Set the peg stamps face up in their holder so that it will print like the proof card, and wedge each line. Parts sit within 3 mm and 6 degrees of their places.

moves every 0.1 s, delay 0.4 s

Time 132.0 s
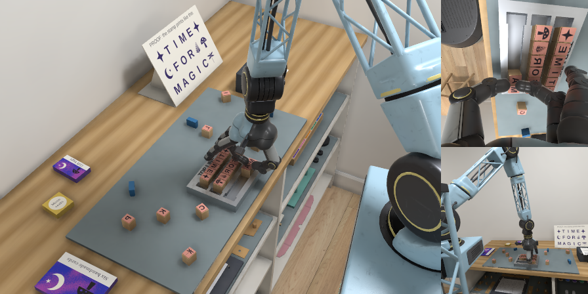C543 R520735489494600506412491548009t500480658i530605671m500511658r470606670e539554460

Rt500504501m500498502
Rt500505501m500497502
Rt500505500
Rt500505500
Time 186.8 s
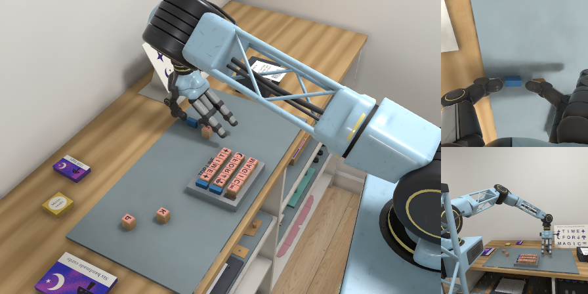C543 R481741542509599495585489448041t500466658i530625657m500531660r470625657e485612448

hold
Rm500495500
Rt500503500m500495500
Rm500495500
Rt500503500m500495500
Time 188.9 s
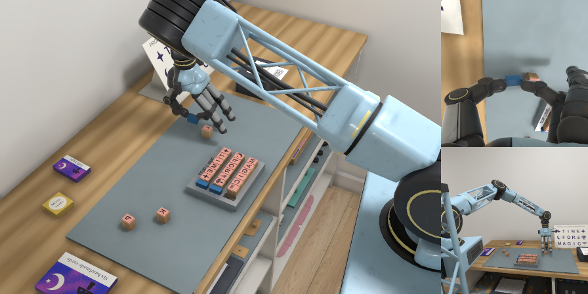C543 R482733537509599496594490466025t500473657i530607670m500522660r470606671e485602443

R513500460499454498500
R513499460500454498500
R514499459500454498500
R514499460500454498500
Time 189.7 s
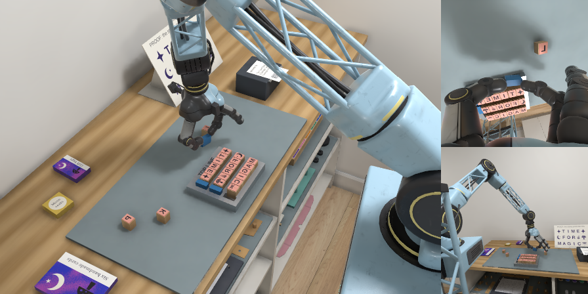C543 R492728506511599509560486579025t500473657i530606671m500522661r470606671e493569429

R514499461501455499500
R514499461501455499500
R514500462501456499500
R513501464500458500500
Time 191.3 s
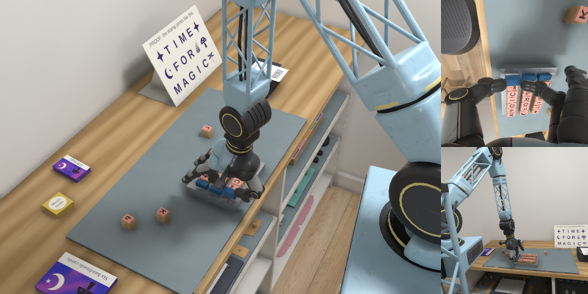C543 R507733464490598516413483547025t500473658i530605671m500521660r470606671e520550440

R502504501506499510500
R503505501507499511500
R502505500
R500503500
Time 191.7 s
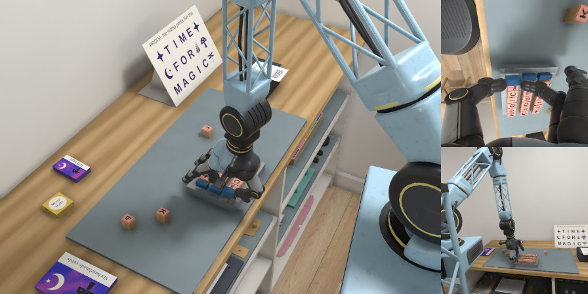C543 R507733465490598516413483547025t500473658i530605671m500521660r470606671e520550440

R501502499
R502501499499500499500
R501502500498500497500
R499503500497500494500
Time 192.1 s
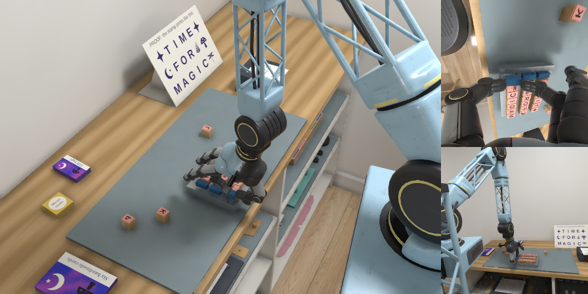C543 R507734465479595523415471544025t500473658i530605671m500521660r470606671e522553445

R497503501496500491500
R497503501496500491500
R498503501
R500503501499500500500
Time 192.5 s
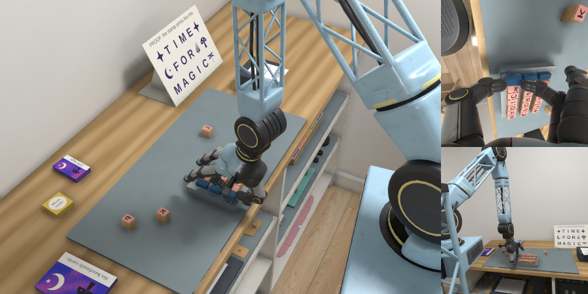C543 R508735465480596521415472545025t500473658i530605671m500522660r470606671e521553446

R501503501499500502500
R501503501
hold
R499500500500500501500
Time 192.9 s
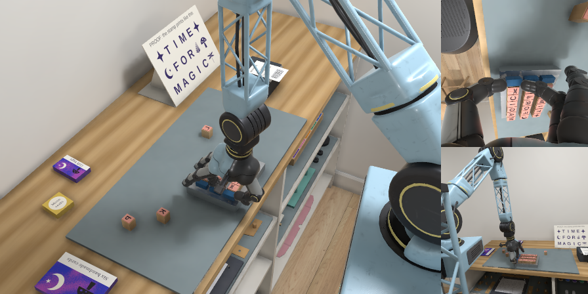C543 R507736465490598517413483546025t500474658i530605671m500522660r470606671e517553442

hold
hold
Rm500497498
R500499500t500501500m500499500
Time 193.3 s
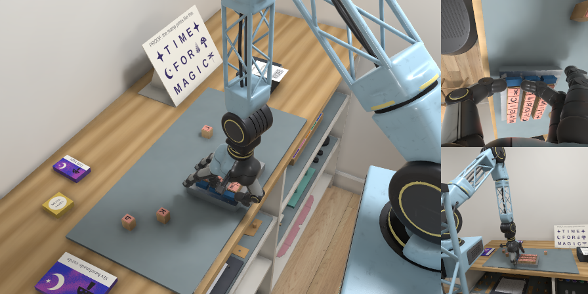C543 R507737466488598516413482546025t500474658i530605671m500522660r470606671e519554444

R500496500t500499500m500501500
R500492500
R500485502499500499500t500498500m500501500
R501476506t500497500i500504497m500503500r500504497
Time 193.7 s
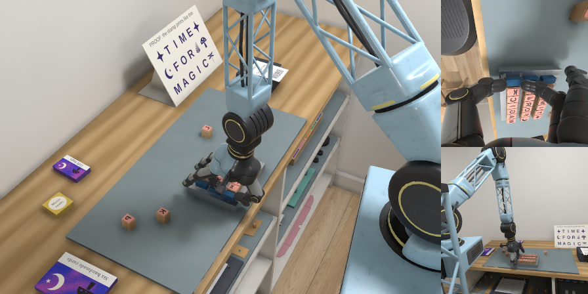C543 R507737466487598516413481546025t500473658i530605671m500522660r470606671e519554445

R502465517498500498500t500495500i500512492m500507500r500511492
R504459527496500497500t500492500i500513491m500510500r500514490
R504457539494501496500t500494500i500511492r500512491
R505460546493501496500i500509493r500509493
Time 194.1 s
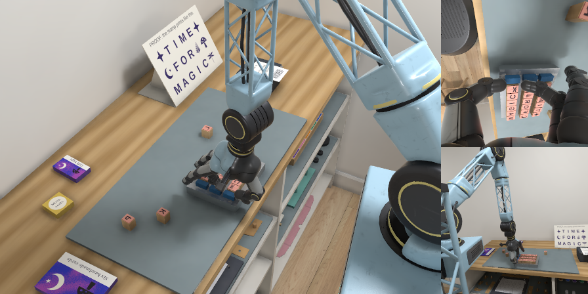C543 R507734466488598516413482546027t500473658i530605671m500522660r470606671e521551443

R505467546493500496500
R505475540494500496500i500504497r500504497
R503485528496500497500i500502498
R501493518497500498500i500501499
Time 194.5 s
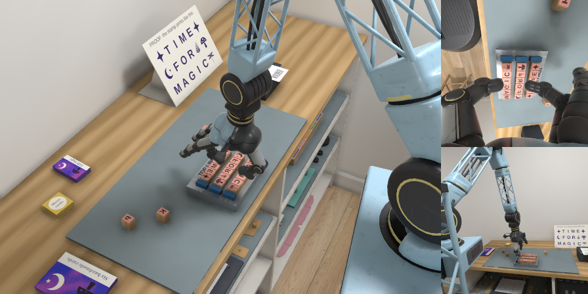C543 R508719475491599511413487547042t500466658i530618662m500531660r470619662e536540441

R500498508
hold
hold
hold
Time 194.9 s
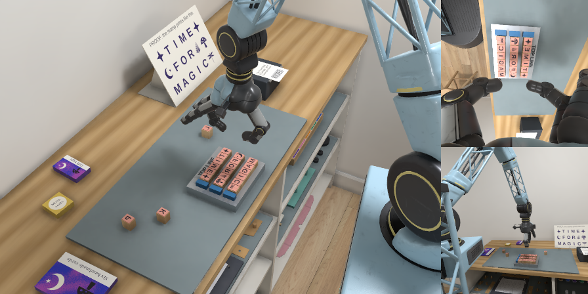C543 R510708491497600503412495548045t500465658i530624657m500533660r470625657e548538445

hold
hold
hold
hold
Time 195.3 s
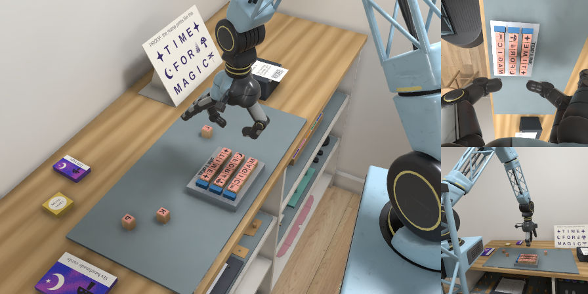C543 R510708493497600502412497548045t500465658i530624657m500533660r470625657e548538446

hold
hold
hold
hold
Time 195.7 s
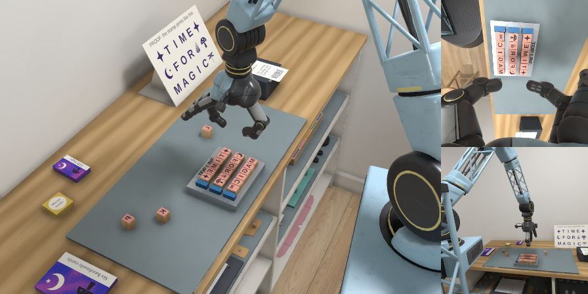C543 R510708493497600502412497548045t500465658i530624657m500533660r470625657e548538446

hold
hold
hold
hold
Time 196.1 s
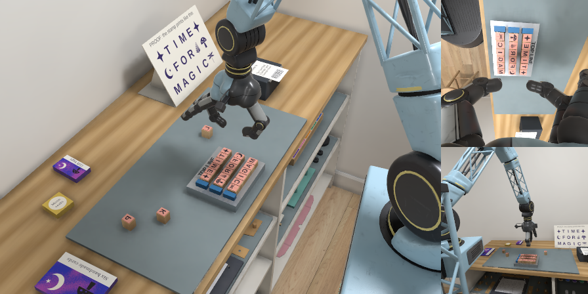C543 R510708493497600502412497548045t500465658i530624657m500533660r470625657e548538446

done
